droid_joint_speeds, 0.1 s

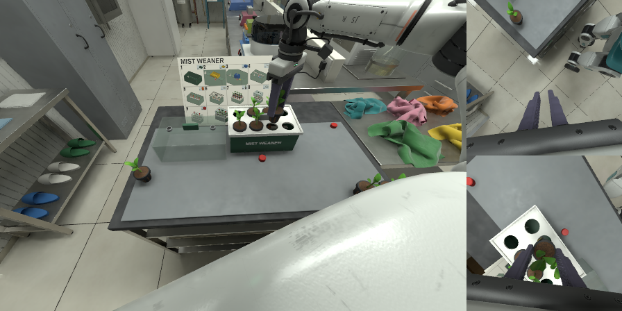R joints 111 52 -110 82 -77 89 2, 520 -354 199, 0 0 -100, -42 91 0, 54. L joints 105 81 -72 123 111 -115 -10, 311 360 291, 0 0 -100, -84 -54 -1, 20. Torso joints 367. Base. Head -23 52. Camera 139 -29 530, 57 -24 -78, -39 -92 0

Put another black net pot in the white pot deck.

[-0.29, 0.02, -0.05, 0.06, -0.14, -0.32, 0.03, 0.59, 0.00, 0.00, 0.00, 0.00, -0.01, 0.00, -0.01, 0.85, 0.000, 0.000, 0.000, 0.00, 0.00, 0.00]
